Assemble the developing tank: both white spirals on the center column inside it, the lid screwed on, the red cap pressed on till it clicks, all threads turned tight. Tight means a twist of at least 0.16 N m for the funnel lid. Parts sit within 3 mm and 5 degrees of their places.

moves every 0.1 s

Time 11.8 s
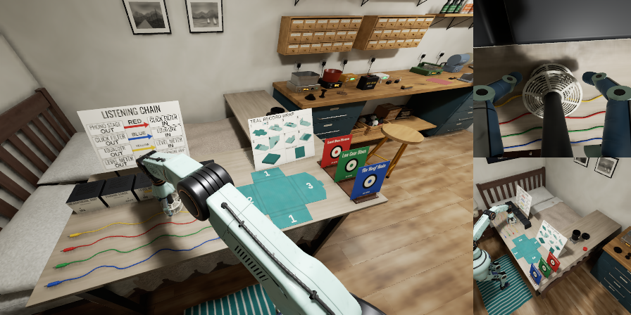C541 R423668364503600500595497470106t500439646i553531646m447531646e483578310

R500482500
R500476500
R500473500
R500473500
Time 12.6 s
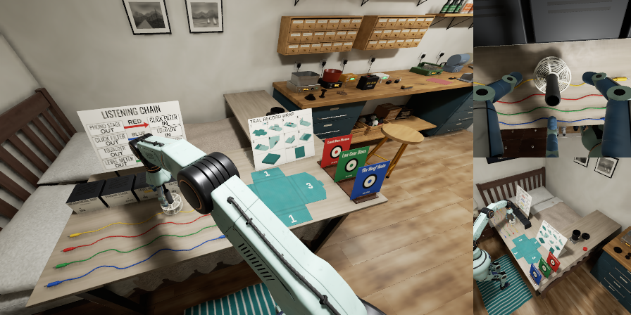C541 R423649364501600500595500470106t500439646i553531646m447531646e486568309

hold
R500500500
hold
Rt500514500i489493500m511493500
R501500500500500501500
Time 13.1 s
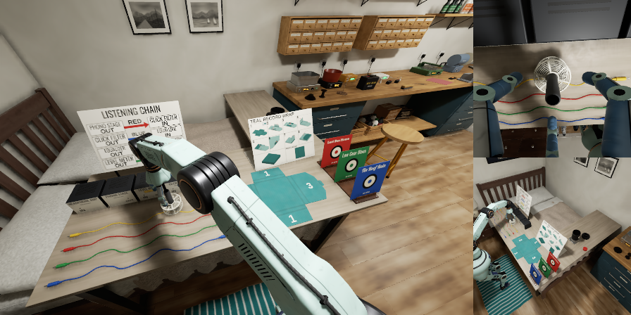C541 R423649364501600500595499470101t500442646i551530646m449530646e486568308

Ri489494500m511494500
R501499499i489494500m511494500
Ri490494500m511494500
Rt500507500i490494500m510494500
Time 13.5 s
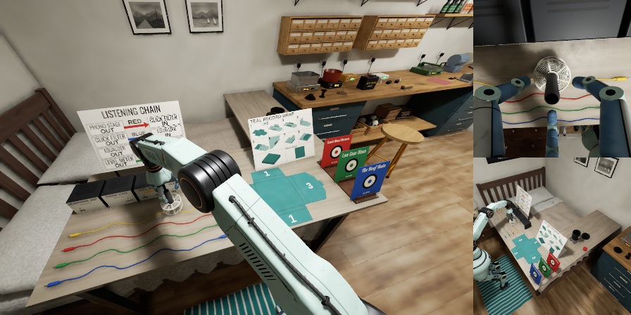C541 R423649364500600500595500470072t500453646i537522647m463521646e487566308

Rt500511500i490494500m510494500
Rt500512500i490494500m510494500
Rt500512500i490494500m510494500
Rt500512500i496497500m504498500
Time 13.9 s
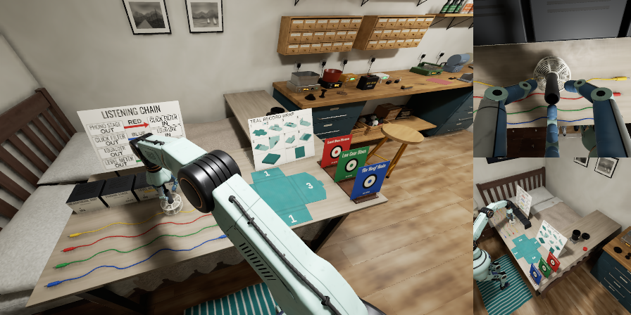C541 R423649364500600500595500470045t500466646i525515647m475514647e487566308

Rt500505500i496498500m504498500
Rt500505500m502499500
Rt500502499i495497498m505497498
Rt500502500i499500500m501500500
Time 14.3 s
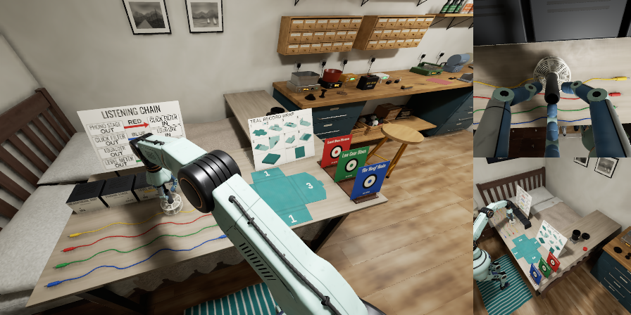C541 R423649364500600500595500470034t500474646i521512646m479512646e487566308

Rt500504499i494497498m505497498
Rt500499501i501501501m498501501
Rt500500501i502501501
Rt500503501i498498501m502499501
Rt500505500
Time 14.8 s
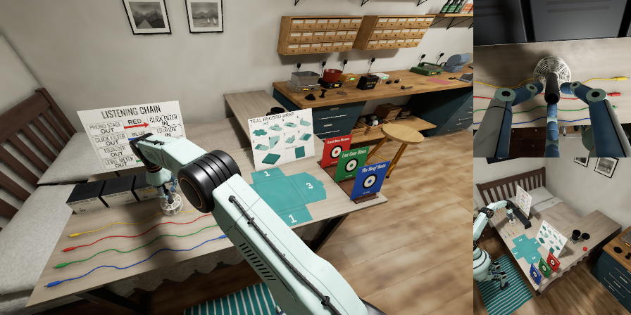C541 R423649364500600500595500470032t500476647i520512647m479512646e487566308

Rt500506500
Rt500506500i496498500m504498500
Rt500502500i499499500m502499500
Rt500505497i492496496m507496497
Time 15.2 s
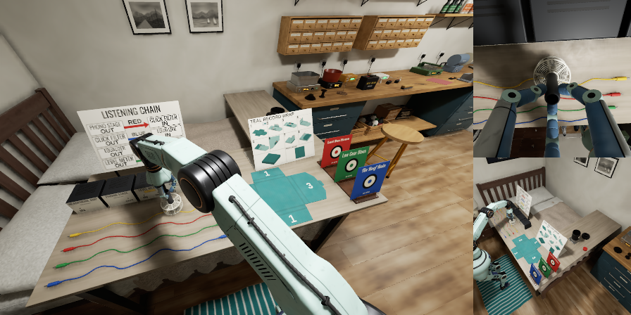C541 R423649364500600500595500470022t500482647i517510647m483510647e487566308

Rt500510494i486492492m512492493
Rt500512494i484491491m515491492
Ri484491491m515491491
hold
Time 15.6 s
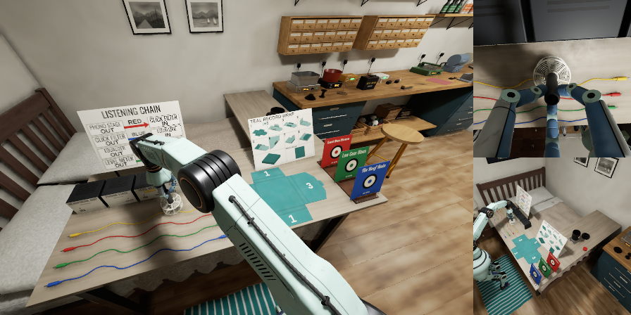C541 R423649364500600500595500470019t500483646i515509646m485509646e487566308

Ri485490491
Rt500512494m515492492
hold
R501494500500499500500
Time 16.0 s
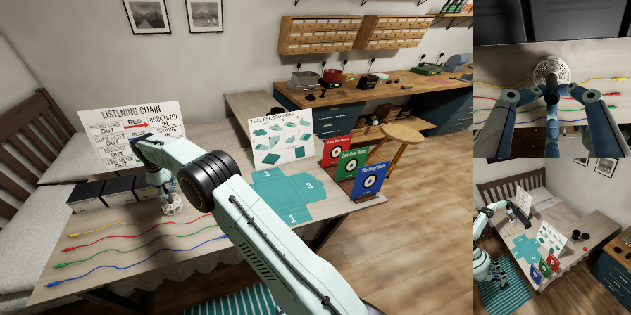C541 R423649364500600500595500470019t500483646i515508646m485509645e487566308

R502485500500498500500
R507475499500492500500
R516469497499481500500
R524467495499473500500t500513493i482490489m516490490
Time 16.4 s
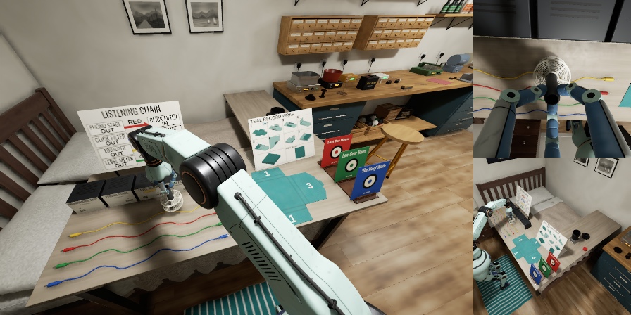C541 R427640364500600500599500484019t500483646i515508646m485509645e490559307

R527469495499469500500t500515493i480488488m519489489
R528471495500468500500t500517491i478487486m521488487
R528472495500467500500
R529471494499467500500
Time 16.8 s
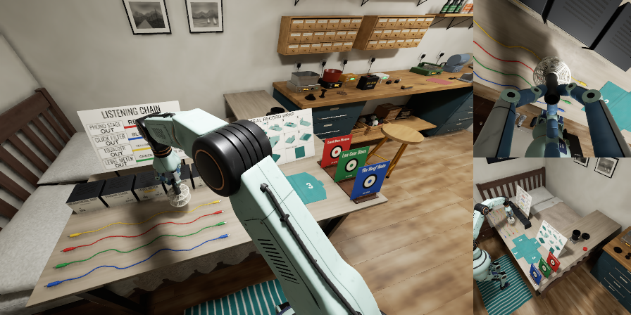C541 R439627361499600501595500531018t500483646i515508646m485509645e500544302

R529471494499467500500
R528472495499468499500
R528471495499467499500
R527472495499467500500
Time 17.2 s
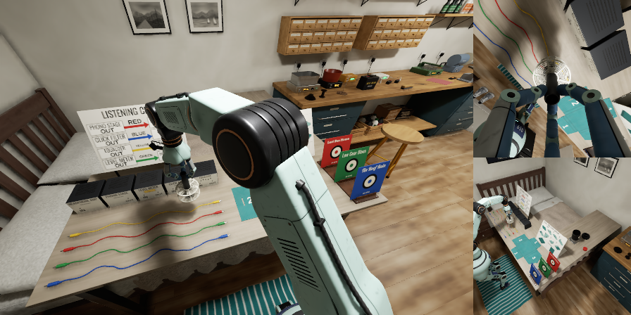C541 R451614359500600500569500573018t500483646i515508646m485509645e509533297

R528472495499467500500
R529472495499467500500
R528472495500467500500
R528472495500468500500
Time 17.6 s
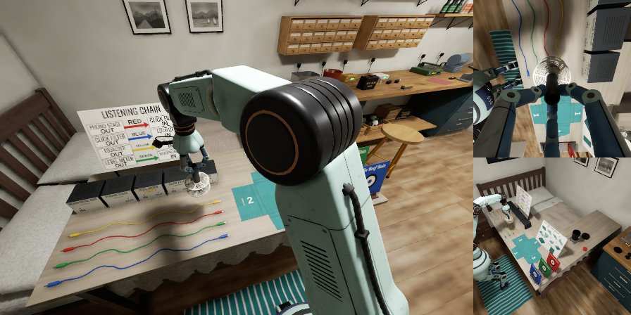C541 R463602357499600500525500597018t500483646i515508646m485509645e519525291

R527473495499469499500
R523477496499473499500
R516483497499480500500
R510490498500488500500
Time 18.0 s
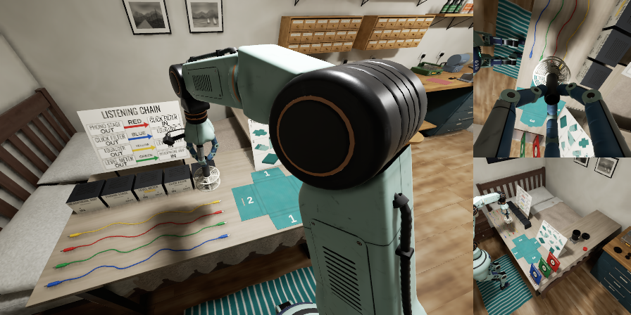C541 R473592355499600500486500599018t500483646i515508646m485509645e525520286

hold
hold
hold
hold
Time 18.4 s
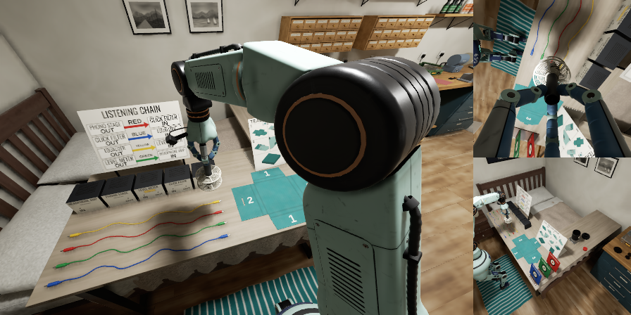C541 R474592355500600500482500598018t500483646i515508646m485509645e526520285

hold
B500498495
B501494487
B501489478
B501485469
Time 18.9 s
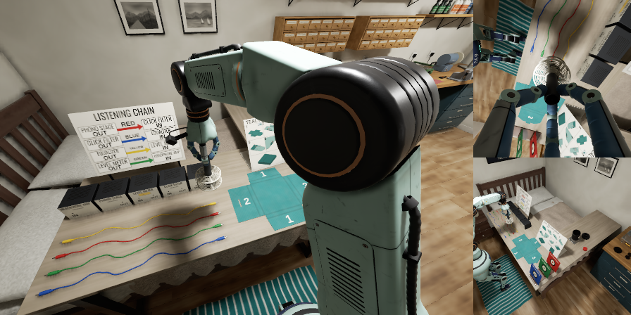C541 R474592355500600500482500598018t500483646i515508646m485509645e526520286

B502481461
B502476452
B502473446
B502470439
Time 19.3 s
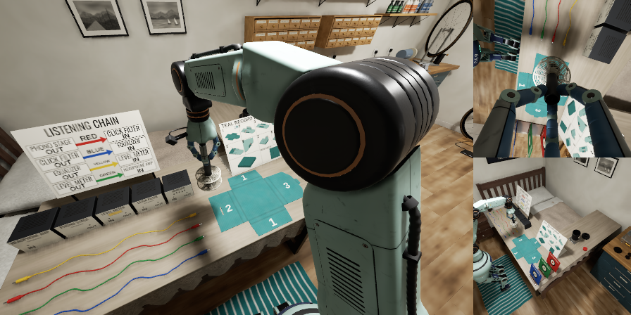C541 R474592355500600500482500598018t500483646i515508646m485509645e526520285

B502468433
B502466429
B501464426
B501462424
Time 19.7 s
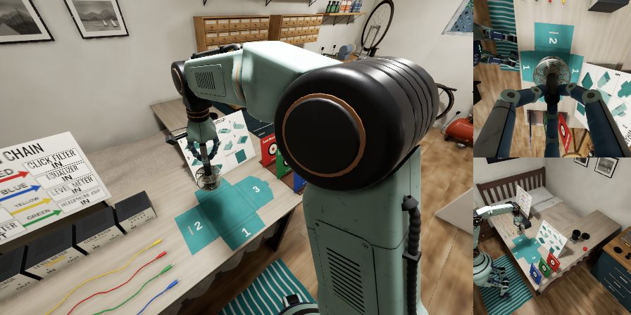C541 R474592355500600500482500598018t500483646i515508646m485509645e526520285

B502462422
B502462420
B502463423
B502463425
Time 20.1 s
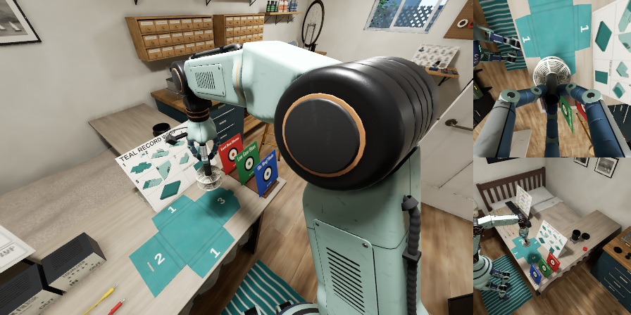C541 R474592355500600500482500598018t500483646i515508646m485509645e526520285

B502464428
Rm520487487 B501467432
B501470438
B502473443
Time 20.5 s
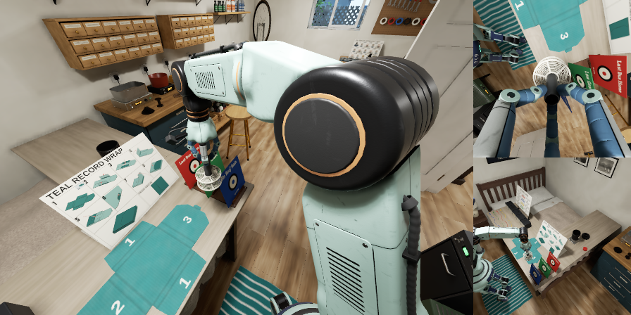C541 R474592355499600500482500598018t500483646i515508646m485508645e526520285

B502476450
B502479456
B502483466
B501487474
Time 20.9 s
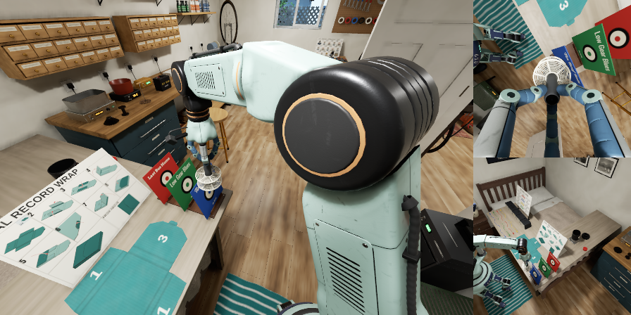C541 R474592355499600500482500598018t500483646i515508646m485508645e526520285

B500492483
B500497492
B503498498
B509494501
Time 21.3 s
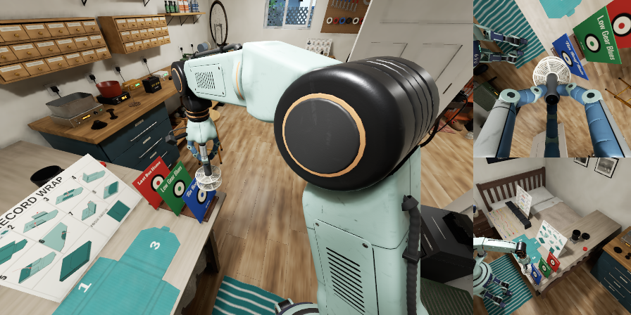C541 R474592355500600500482500598018t500483646i515508646m485508645e526520286

B517488500
B525482500
B531478499
B538474499
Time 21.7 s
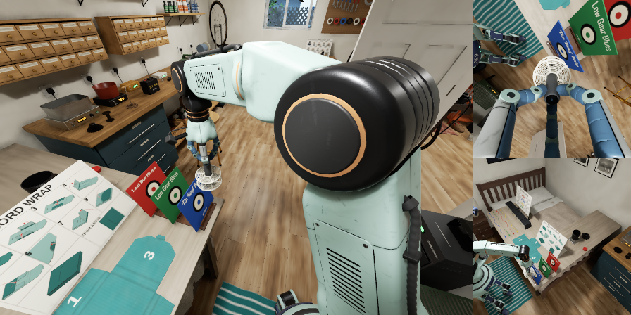C541 R474592355500600500482500598018t500483646i515508646m485508645e526520286

R500500501 B543470499
B546468499
B549465499
B552463499
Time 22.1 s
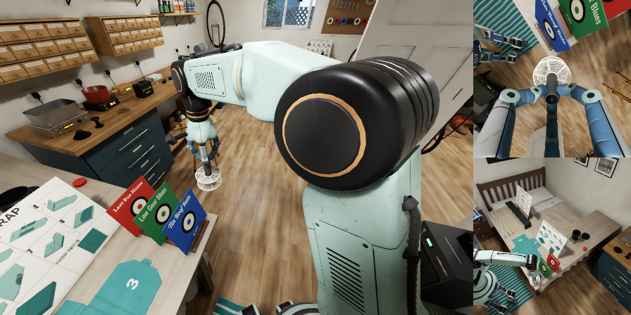C541 R474592355500600500482500598018t500483646i515508646m485508645e526520286

B553463500
B552464500
B550465499
B548466499
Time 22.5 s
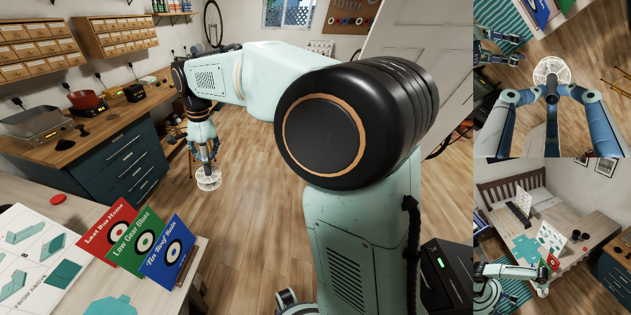C541 R474592355500600500482500598018t500483646i515508646m485508645e526520285

B544469499
B540472499
B536475499
B529480500
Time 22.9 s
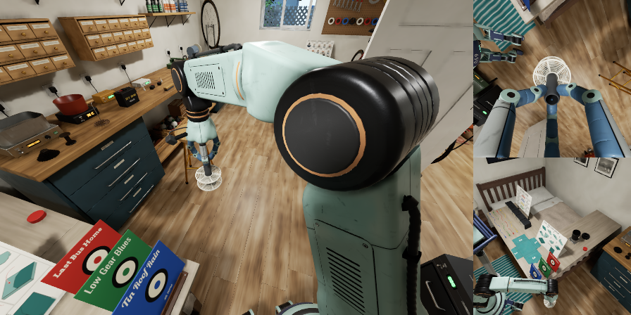C541 R474592355500600500482500598018t500483646i515508646m485508645e526520285

B522484500
B514490500
B507495500
B504498503
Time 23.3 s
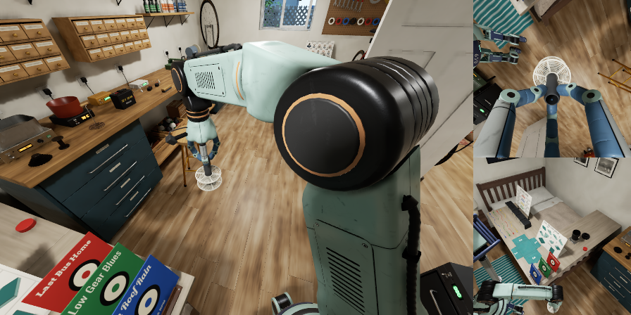C541 R474592355500600500482500598018t500483646i515508646m485508645e526520285

B507498509
B514495518
B522492527
B530490536
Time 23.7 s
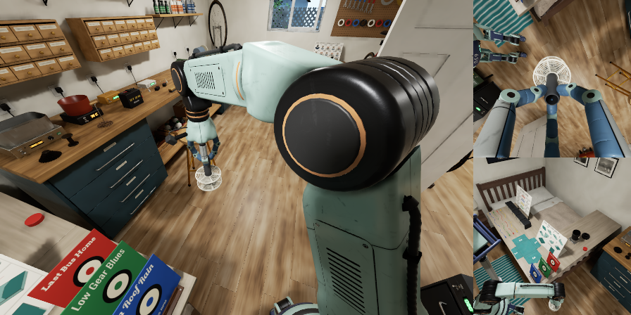C541 R474591355500600500482500598018t500483646i515508646m485508645e526520286

B536488543
B542487550
B547485557
B551484562
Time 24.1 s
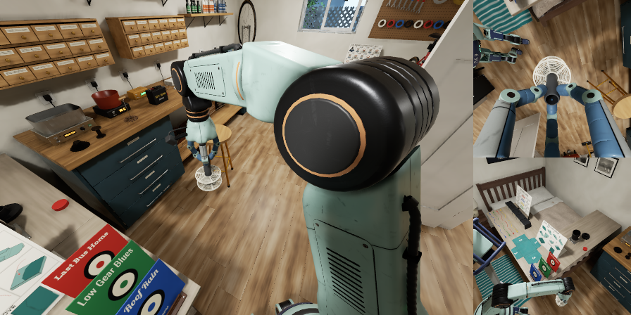C541 R474592355500600500482500598018t500483646i515508646m485508645e526520286

B557483569
Rt500516492i479486486m521488487 B560483572
B563482576
B565481579
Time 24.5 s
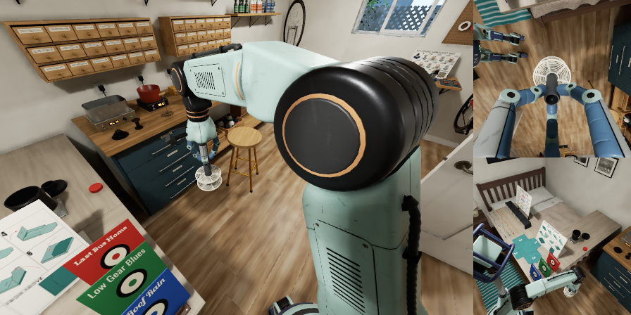C541 R474592355500600500482500598018t500483646i515508646m485508645e526520285

B566481581
B568481582
B569480583
B567481581
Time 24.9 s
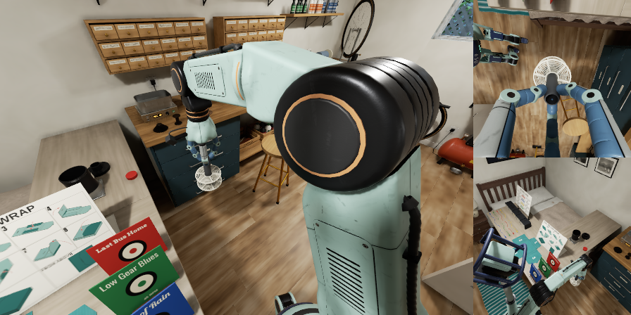C541 R474592355500600500482500598018t500482646i515507646m486508645e526520285

B566481581
B563482576
B561482574
B557483569
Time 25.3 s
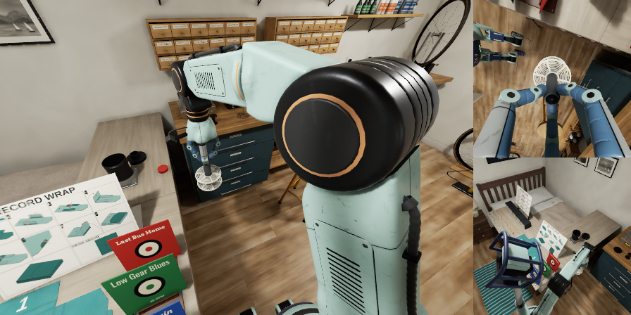C541 R474592355500600500482500598018t500482646i515507646m486508645e526520285

B552484564
B546486557
B542487551
Ri478488486 B536488544
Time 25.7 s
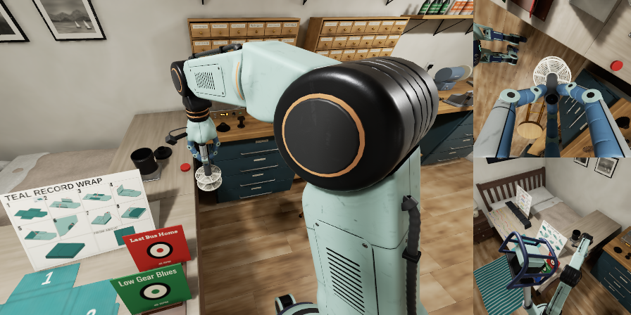C541 R474592355500600500482500598018t500482646i515507646m486508645e526520285

B530490537
B522492527
B516494520
B508497510
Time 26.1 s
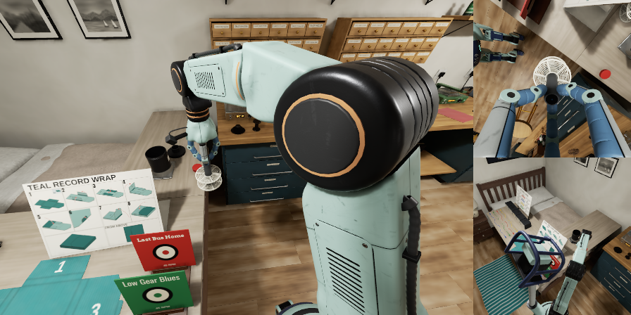C541 R474592355500600500482500598018t500483646i515508646m486508645e526520285

hold
hold
B500500500
B504498503
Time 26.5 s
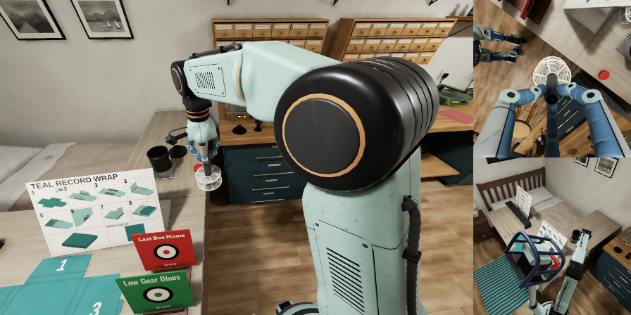C541 R474591355500600500482500598018t500483646i515508646m486508645e526520286

B509495508
B516491513
B522487519
B529483524
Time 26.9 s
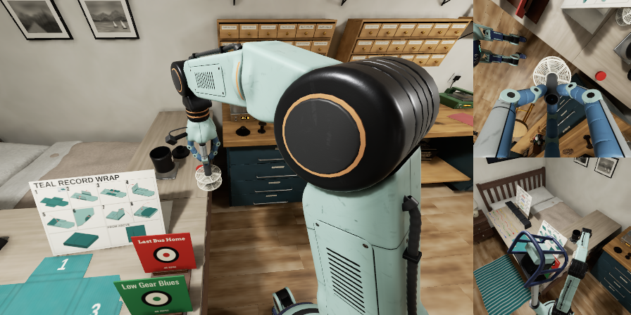C541 R474591355500600500482500598018t500483646i515508646m486508645e526520286

B535480530
B539478534
B545475539
B549473541
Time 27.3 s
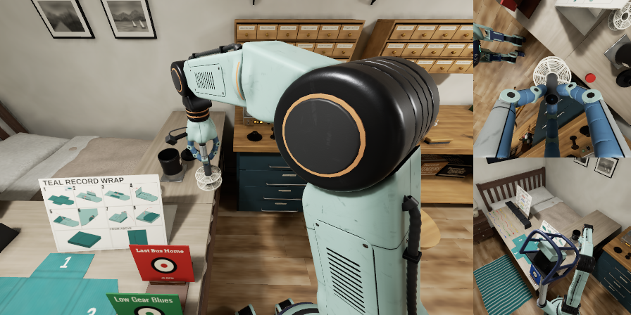C541 R474592355500600500482500598018t500483646i515508646m486508645e526520286

B553471545
Rt501517492m520487487 B557469549
B560468551
B562467553
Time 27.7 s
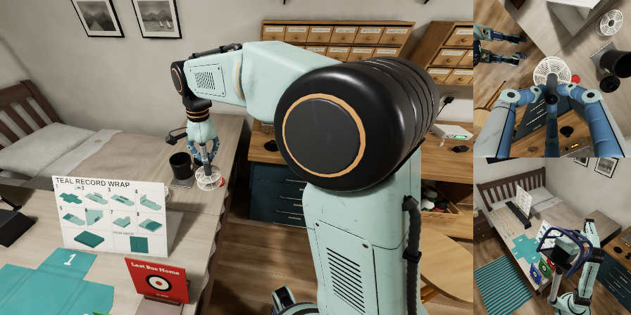C541 R474592355500600500482500598018t500482646i515508645m485508645e526520286

B564467554
B564466554
B563466554
B562467553
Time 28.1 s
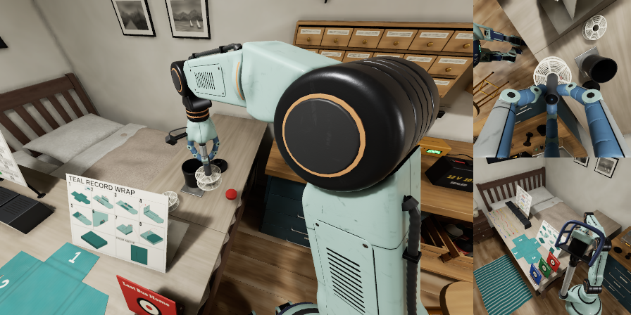C541 R474592355500600500482500598018t500482646i515508645m485508645e526520285

B562467552
B558468549
B554470546
B551472544
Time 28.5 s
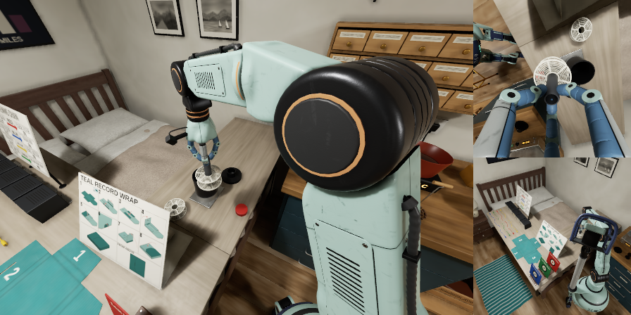C541 R474592355500600500482500598018t500482646i515508645m485508645e526520285

B547474541
B542477536
B537480531
B531483527
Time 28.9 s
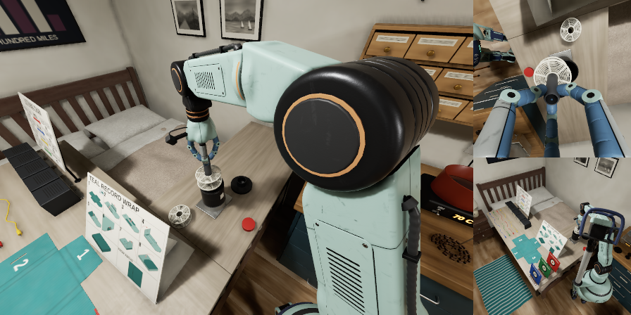C541 R474592355500600500482500598018t500482646i515508645m485508645e526520285

B526485522
B519488517
B513492511
B506497505
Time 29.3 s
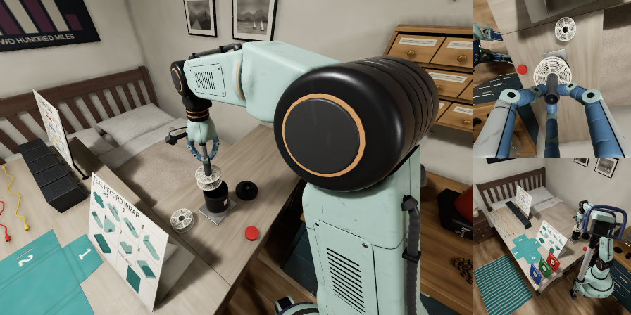C541 R474592355500600500482500598018t500482646i515508645m485508645e526520285

hold
hold
hold
hold
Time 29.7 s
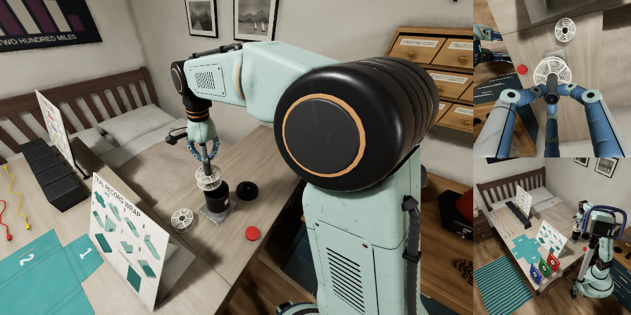C541 R474592355500600500482500598018t500482646i515508645m485508645e526520286

hold
hold
hold
R502505496500495500500
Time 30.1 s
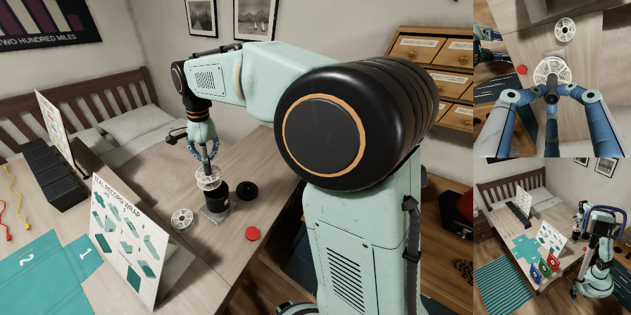C541 R474592355500600500481500598018t500482646i515508645m485508645e526520285

R503511491500488500500
R505516484500480500500
R507520479500474500500
R508522476500470500500
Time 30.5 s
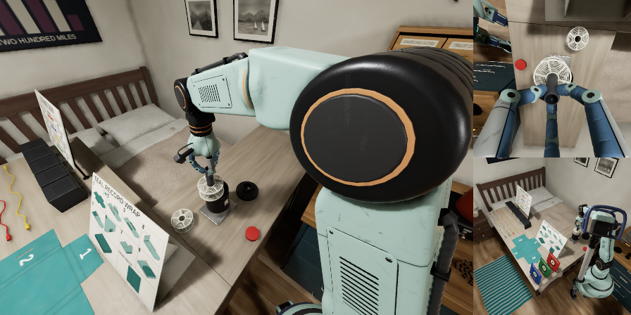C541 R477600347500600500451500587018t500482646i515508645m485508645e529517281

R509522476499469499500t501517491i479487486m520488487
R509521475499468499500
R508521474499468500500
R508522475499469500500
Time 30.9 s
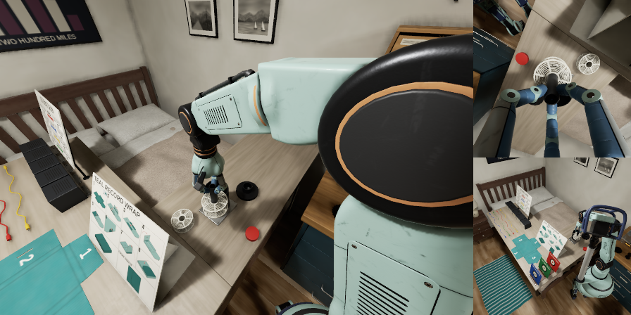C541 R480609336501600500416500555018t500482646i515507645m485508645e532515276

R509523475499469500500
R508525475499468500500
R508529475499468500500
R508536478499472499500
